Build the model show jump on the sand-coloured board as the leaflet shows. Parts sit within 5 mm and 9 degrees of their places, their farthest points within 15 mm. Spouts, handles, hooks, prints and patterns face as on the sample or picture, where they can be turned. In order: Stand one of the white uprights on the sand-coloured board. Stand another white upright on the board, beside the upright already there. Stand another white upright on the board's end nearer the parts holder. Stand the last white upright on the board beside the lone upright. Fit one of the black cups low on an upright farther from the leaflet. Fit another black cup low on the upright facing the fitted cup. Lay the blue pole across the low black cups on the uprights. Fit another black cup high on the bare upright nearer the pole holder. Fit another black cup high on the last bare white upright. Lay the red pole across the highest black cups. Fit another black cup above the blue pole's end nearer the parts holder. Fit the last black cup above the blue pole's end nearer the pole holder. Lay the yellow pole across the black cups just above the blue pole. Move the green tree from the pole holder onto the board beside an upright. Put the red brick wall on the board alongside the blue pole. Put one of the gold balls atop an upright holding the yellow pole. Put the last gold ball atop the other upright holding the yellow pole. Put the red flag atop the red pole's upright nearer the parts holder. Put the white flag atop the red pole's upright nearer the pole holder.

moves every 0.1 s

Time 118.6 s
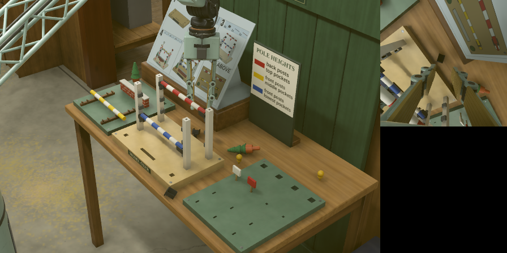C534 R507759663497597477600501491042e450601610

R493537505496514499500
R494530504498511500500
R496520503499508500500
R498512502500505500500
R498505501500502500500
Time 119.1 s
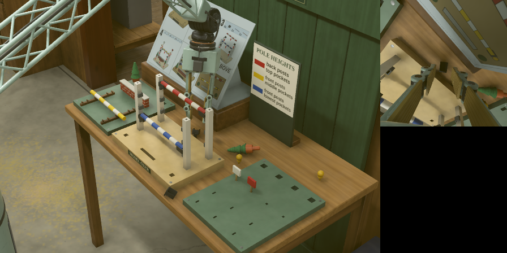C534 R505771665492596474597501475042e453616616

hold
hold
R500500500
R500501500
R500506498
R499512496
